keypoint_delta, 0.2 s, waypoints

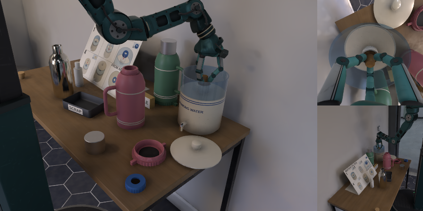R 183 370 888, 0 100 0, -99 0 13, 22, tips 0 -19 153, 17 10 153, -17 10 153. Base. Camera 571, 2 48 87, 100 -4 0

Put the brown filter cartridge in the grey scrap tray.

R500500500482499502518499498t500520489i475486483m526485482 B500500500
